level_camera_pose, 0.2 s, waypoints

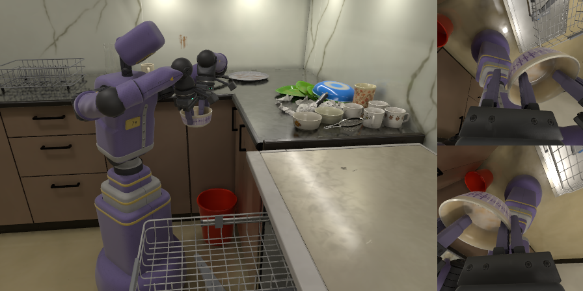R -94 356 984, 8 97 21, -37 22 -90, 3. L -55 356 1073, -8 98 -21, -38 -22 -90, 28. Camera 1301, 0 41 91, 100 1 0
R476589496508597521463522410003 L486589518492598479462478410028

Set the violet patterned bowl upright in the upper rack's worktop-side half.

R476589496508597521463523410000 L486589518492597479462478410028
